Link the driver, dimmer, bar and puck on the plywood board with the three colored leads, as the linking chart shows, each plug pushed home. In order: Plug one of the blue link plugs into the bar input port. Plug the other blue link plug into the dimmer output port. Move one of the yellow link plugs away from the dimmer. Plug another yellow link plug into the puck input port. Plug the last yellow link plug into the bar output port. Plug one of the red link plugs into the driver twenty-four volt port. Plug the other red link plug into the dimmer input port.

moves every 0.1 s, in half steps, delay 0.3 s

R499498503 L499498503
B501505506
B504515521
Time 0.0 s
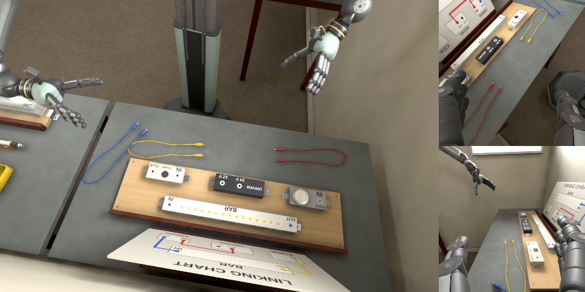C563 R413648360599507487487495401126t500425645i523574647m500574647r477574647e347616448 L574645392448574456457522588126t500576645i523426647m500426647r477426647e602548490

B506526535
B507529540
B505523531
B502511514
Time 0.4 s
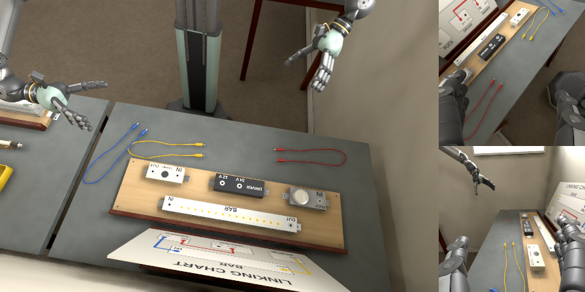C563 R425648355600507493493495400126t500425645i523574647m500574647r477574647e355616437 L583644395452574453452523585126t500576645i523426647m500426647r477426647e608548494

hold
hold
hold
hold
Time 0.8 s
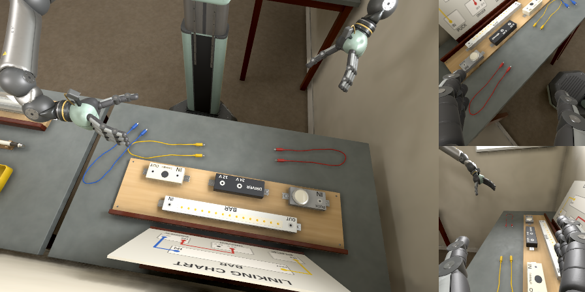C563 R442648348600508499499496400126t500425645i523574647m500574647r477574647e364616428 L598646397453573451447522582126t500576645i523426647m500426647r477426647e613548499

hold
hold
hold
hold
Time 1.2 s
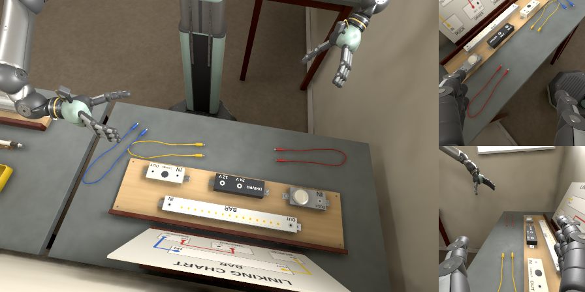C563 R439648349600507498499496400126t500425645i523574647m500574647r477574647e364616428 L595645398454574451448522582126t500576645i523426647m500426647r477426647e613548498

hold
hold
Ri500506498r500506498
Ri500516492r500516492
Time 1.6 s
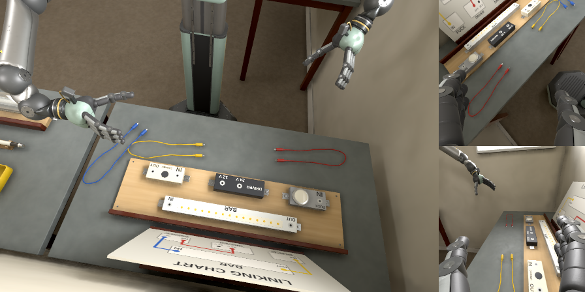C563 R440648349600507498499496400126t500425645i523574647m500574647r477574647e364616428 L595645398454574450448522582126t500576645i523426647m500426647r477426647e613548499

Ri500516492r500516492
Ri500522486r500522486
Ri500516488r500516488
Ri500509493r500509493
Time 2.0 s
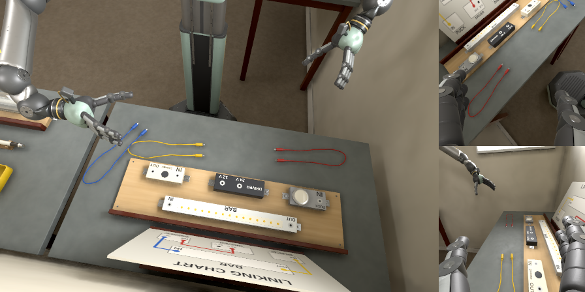C563 R440648349600507498499496400126t500425645i523586641m500574647r477586641e364616428 L596645398454574451448522582126t500576645i523426647m500426647r477426647e613548498

R499498503i500504496r500504496
hold
R500498507498500501500t500502500m500498500
R495494525491498504500t500506500m500495500
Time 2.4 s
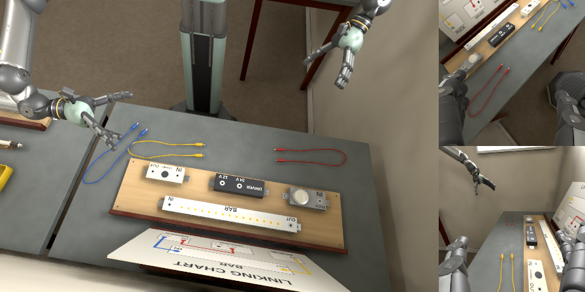C563 R440648349600507498499496400126t500424645i523599632m500574647r477599632e364616428 L595645398454574451448522582126t500576645i523426647m500426647r477426647e613548498

R488488541478496507500t500509500m500492500
R484486549461492513500t500510500m500490500
R485490547445488519500t500510500m500490500
R488498544433482522500t500508500m500489500
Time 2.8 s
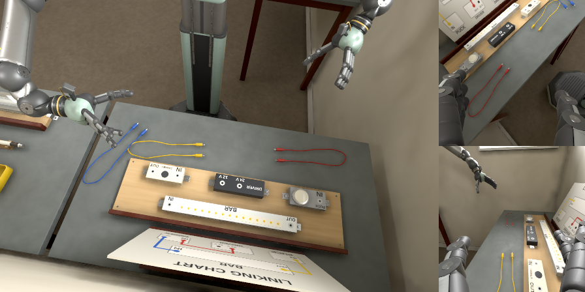C563 R439647353599510499500487401120t500430645i523598633m500568647r477598633e360615432 L596645398454574451448522582126t500576645i523426647m500426647r477426647e613548498

R491506541425476524500t500507499m500489499
R492516536425472524500t500506499m500489499
R493524533425466524500t500506500m500490500
R494530528427462523500t500507500m500490496
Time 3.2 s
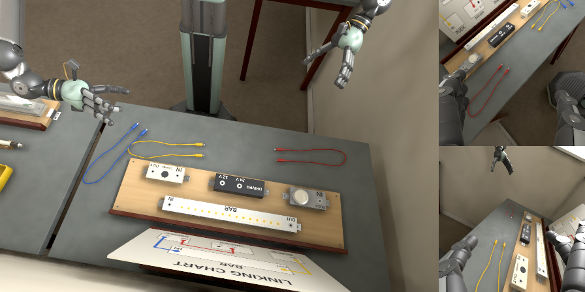C563 R436647363596527503518443420097t500440646i523598633m500555647r477598633e353606438 L595645398454574450448522582126t500576645i523426647m500426647r477426647e613548498

R495534522430458521500t500508500m500489492
R497536518429454519500t500509499m500489487
R498536516434450519500t500509497m500490488e512460471
R497538514435446518500t500509494m500490492e515460469
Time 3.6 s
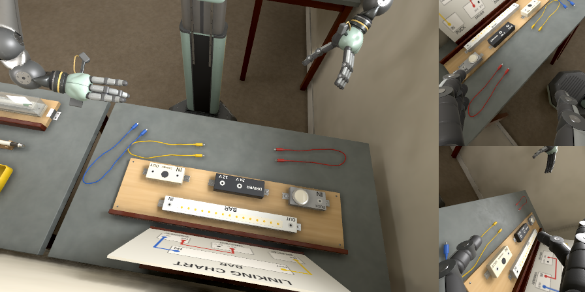C563 R435654369588546509546417469076t500447645i523598633m500541643r477598633e352598437 L595645398454574450448522582126t500576645i523426647m500426647r477426647e613548498

R500538512437444517500t500509491m500490496e517466468
R500542512440440515500t500509489m500490499
R501540509444436512500t500509489m500495500
R500540507448434512500t500509492m500495500
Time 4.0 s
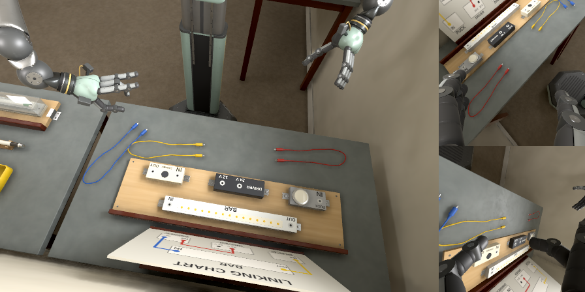C563 R434664372576563515556424532052t500458640i523598633m500528631r477598633e355590431 L596645398454574451448522582126t500576645i523426647m500426647r477426647e613549499

R502540506452432510500t500508496m500496500
R502542506456428509500t500507499m500497500
R502542506459426507500t500506501
R502540503463424505500t500507501e558472450
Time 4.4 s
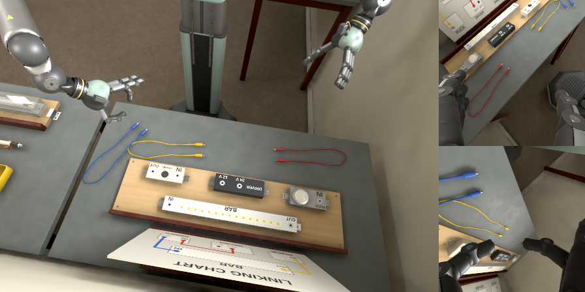C563 R434675373559577523526455585032t500471628i523598633m500520631r477598633e362585423 L596645398454574451448522582126t500576645i523426647m500426647r477426647e613548498

R502540503466422503500t500505500
R500542504471420502500t500504500e561490454
R500544504474420500500t500502498i500503497m500494497r500503497e562512460
R502546503478422500500t500500499i500504496m500499500r500504496e557526463
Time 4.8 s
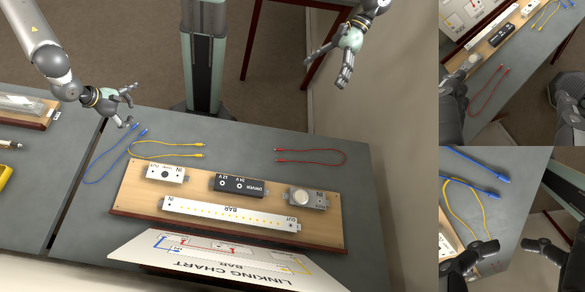C563 R434683374543585529479478595025t500477629i523598633m500519631r477598633e374579412 L596645398454574451448522582126t500576645i523426647m500426647r477426647e613548498

R500548504484430498500t500501499m500498499e555530467
R500550504492448498500t500501501m500503502e548538474
R499546503494468499500m500502501e531538482
R499540503497484499500
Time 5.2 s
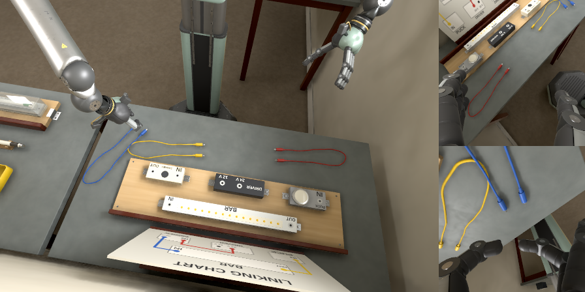C563 R434694374524590535429492570021t500478628i523598633m500517630r477598633e386583404 L596645398454574451448522582126t500576645i523426647m500426647r477426647e613548498

R499528503m500501500
R498516504
R497504502498500501500
hold
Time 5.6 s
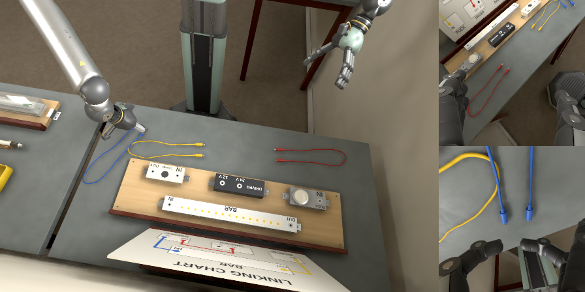C563 R434703374519591537419494558022t500479629i523598633m500519631r477598633e391590401 L596645398454574451448522582126t500576645i523426647m500426647r477426647e613548499

R499498503
hold
hold
hold
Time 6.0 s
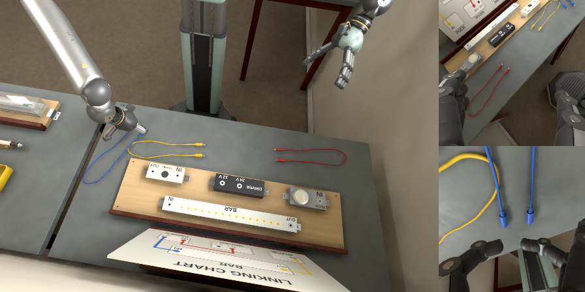C563 R434703374519591536419494558022t500479629i523598633m500519631r477598633e391590401 L596645398454574451448522582126t500576645i523426647m500426647r477426647e613548499

R498496504
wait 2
R498502501
R502516496
R506530494
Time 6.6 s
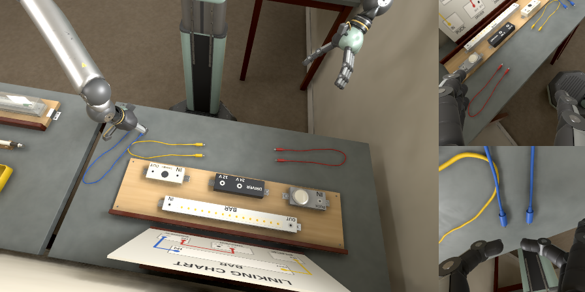C563 R434703375519591536419494558022t500479629i523598633m500519631r477598633e391590402 L596645398454574451448522582126t500576645i523426647m500426647r477426647e613548499

R506536494
R504536495
R501532497e517536496
R500526500e512534500
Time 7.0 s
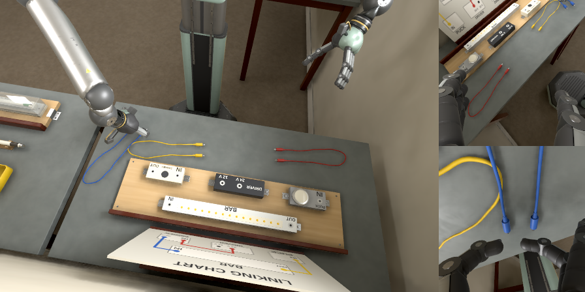C563 R435710373519591536419494558022t500479629i523598633m500519631r477598633e395594400 L596645398454574451448522582126t500576645i523426647m500426647r477426647e613548499

R499524503500500500500e513528499
R498520504
R499510503
Ri500504496
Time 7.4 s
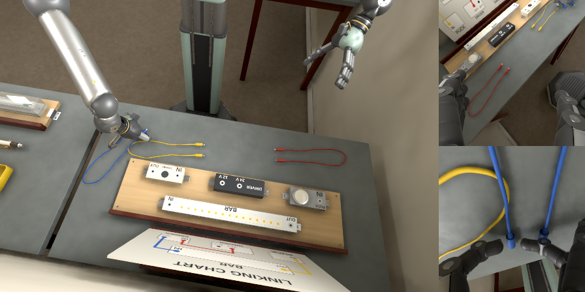C563 R435716372519591537419493558022t500479629i523599633m500519631r477598633e398601400 L596645398454574451448522582126t500576645i523426647m500426647r477426647e613548499

Rt500499500i500504496
Ri500505496
Ri500505495
hold
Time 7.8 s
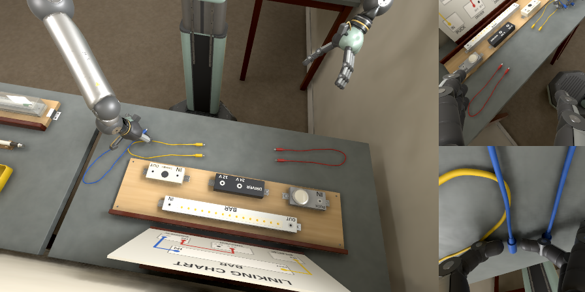C563 R436716372518591537419493558021t500480628i523600632m500519630r477598633e399601400 L596645398454574450448522582126t500576645i523426647m500426647r477426647e613548499

Rt500500501i500503497m500500501
Rt500504501i500502498m500496501
Ri500501499
Rt500504501m500495500
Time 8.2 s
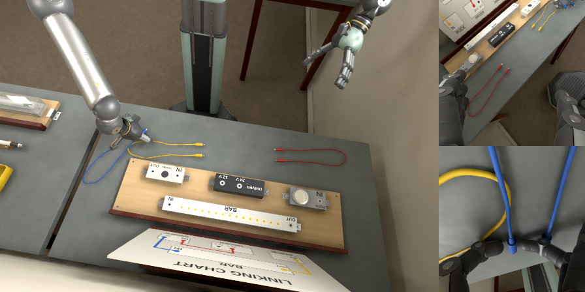C563 R436716372518591537419493558020t500480628i523601630m500518630r477598633e399602400 L596645398454574451448522582126t500576645i523426647m500426647r477426647e613548499

Rt500503501m500495500
Rt500503501m500495500
Rt500503501m500495500
Rt500501501m500499500
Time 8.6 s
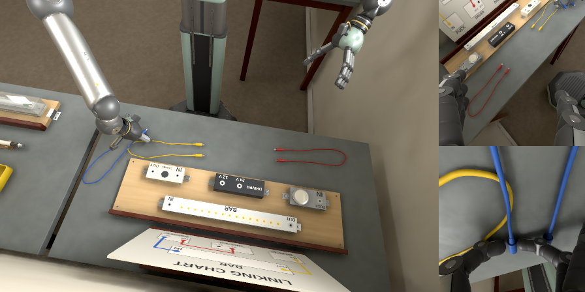C563 R436716372519591536419493558011t500484628i523601630m500513631r477598633e398602400 L596645398454574451448522582126t500576645i523426647m500426647r477426647e613548499

Rt500503498m500492496r500504497
Rt500508496i500497502m500485491r500501499
Rt500512493i500494505m500480486r500497502
Ri500492507r500493505
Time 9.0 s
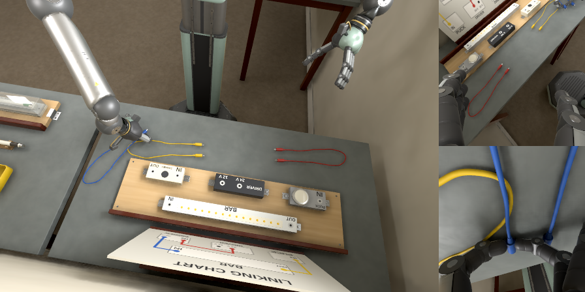C563 R436716372519591536419494558008t500485629i523601630m500511631r477598633e398601400 L596645398454574450448522582126t500576645i523426647m500426647r477426647e613548499

R498504504i500491507m500480487r500494505
Ri500491507r500493505
Ri500492506r500493504
hold
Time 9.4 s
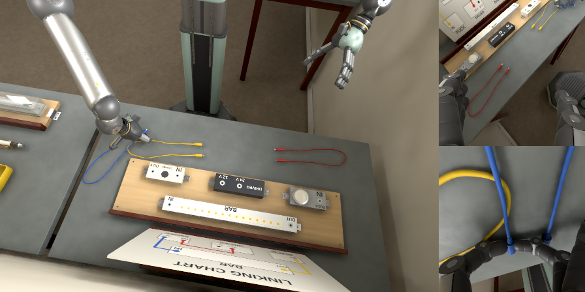C563 R435716372518591537419492558007t500485628i523599632m500510631r477594636e399601400 L596645398454574450448522582126t500576645i523426647m500426647r477426647e613548499

R499498503t500512493r500494503
R499492503i500494505r500493504
R499484503
R499478503i500494505r500494503
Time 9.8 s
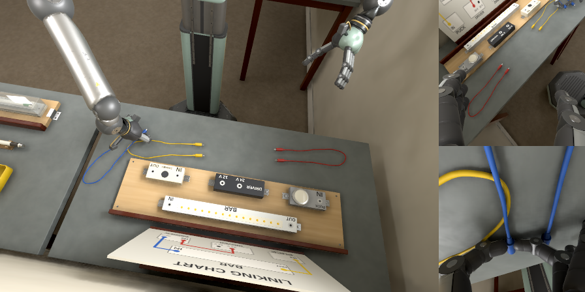C563 R435716372518591537419492558006t500485628i523598633m500509631r477586641e399601400 L596645398454574451448522582126t500576645i523426647m500426647r477426647e613548499

R499476503t500509495i500493505m500485490r500496502
R499476503t500505497m500490494r500497501
R498484504r500498501
hold
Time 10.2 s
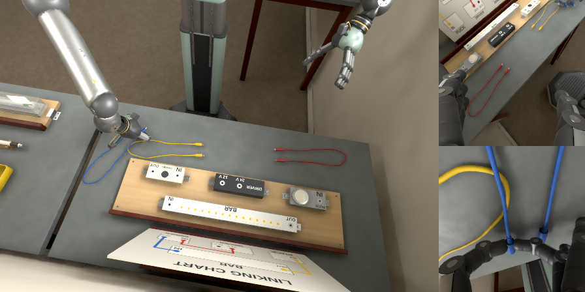C563 R435711372519591536419493558006t500485628i523590639m500509631r477579645e396598400 L596645398454574451448522582126t500576645i523426647m500426647r477426647e613548499

R498498501
hold
hold
R499482503
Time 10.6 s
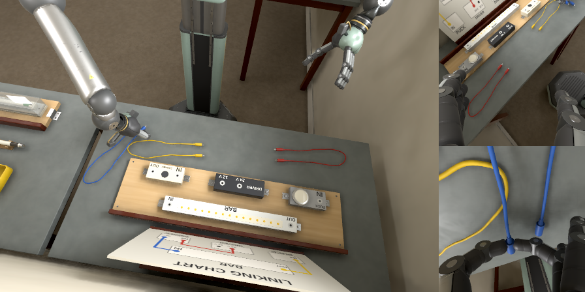C563 R435710372519591537419493558006t500485628i523588641m500509631r477577645e395597400 L596645398454574450448522582126t500576645i523426647m500426647r477426647e613548499

R504464502500502500500t500508496i500501499m500486491r500502499
R509454499498512501500t500510495m500483489r500501499
R514452496499524506500t500511494m500482488
R519452493497542509500i500497502
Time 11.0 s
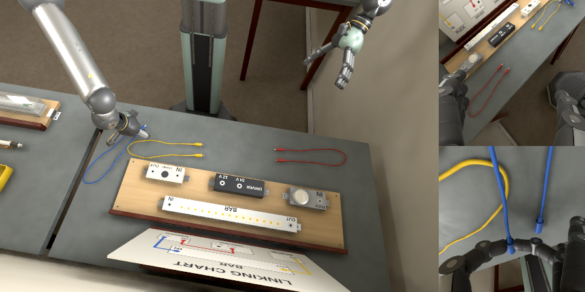C563 R436705372519591536420493560006t500485628i523588641m500509631r477578645e394595401 L596645398454574451448522582126t500576645i523426647m500426647r477426647e613548499

R522458490496560512500i500496502
R523464488496576512500
R526470485498582511500t500513492m500479485
R527474483498584508500t500516491i500497502m500476482
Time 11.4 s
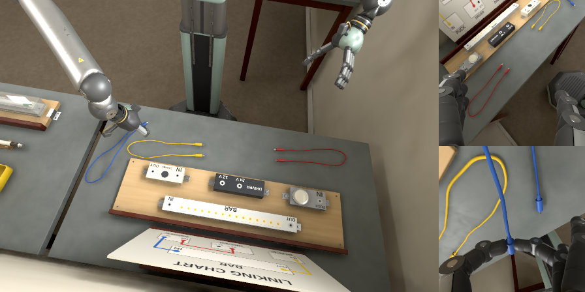C563 R440696370523593527442490581006t500485628i523587641m500509631r477578645e387591404 L596645398454574451448522582126t500576645i523426647m500426647r477426647e613548499

R527478480498584504500t500518489i500496502m500473479
R525480477500584500500t500519487m500471475
R526482474502586496500t500521485i500499500m500468471e484516513
R525484472502586492500t500521484i500498500m500467469
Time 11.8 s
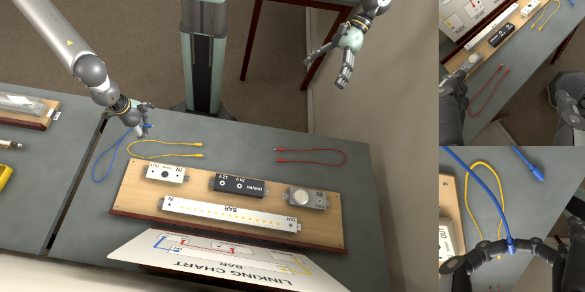C563 R447691365528595509502490600006t500486629i523583643m500510631r477578645e378594409 L596645398454574451448522582126t500576645i523426647m500426647r477426647e613548499

R525488472502584489500i500498501r500499500
R524490470505584485500i500497501
R522490467505582482500
R521490465506582480500
